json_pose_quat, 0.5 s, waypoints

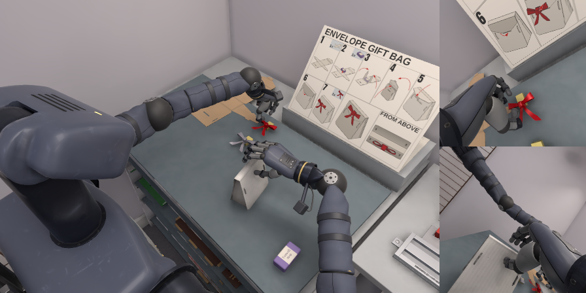R 493 32 946, -10 74 -67, -9 66 74, 36, tips 15 23 124, 21 73 125, 4 75 125, -13 74 122, -28 76 109. L 756 183 859, -14 1 -99, -99 -1 14, 18, tips 17 -24 106, 17 -70 108, 6 -44 74, -10 -40 66, -22 -39 59. Base. Camera 32 -340 1652, 47 51 -72, 68 -73 -7
{"right": {"position": [0.493, 0.032, 0.946], "rotation": [0.026, 0.063, -0.911, -0.406], "gripper": 0.036, "thumb": [0.015, 0.023, 0.124], "index": [0.021, 0.073, 0.125], "middle": [0.004, 0.075, 0.125], "ring": [-0.013, 0.074, 0.122], "little": [-0.028, 0.076, 0.109]}, "left": {"position": [0.756, 0.183, 0.859], "rotation": [0.048, 0.708, -0.703, -0.052], "gripper": 0.018, "thumb": [0.017, -0.024, 0.106], "index": [0.017, -0.070, 0.108], "middle": [0.006, -0.044, 0.074], "ring": [-0.010, -0.040, 0.066], "little": [-0.022, -0.039, 0.059]}, "base": [0.000, 0.000, 0.000]}

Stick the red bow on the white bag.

{"right": {"position": [0.493, 0.031, 0.945], "rotation": [0.026, 0.063, -0.911, -0.407], "gripper": 0.038, "thumb": [0.015, 0.021, 0.124], "index": [0.021, 0.072, 0.125], "middle": [0.004, 0.073, 0.125]}, "left": {"position": [0.755, 0.182, 0.842], "rotation": [0.047, 0.711, -0.700, -0.051], "gripper": 0.019, "index": [0.017, -0.071, 0.108], "middle": [0.006, -0.043, 0.074], "little": [-0.021, -0.039, 0.059]}}
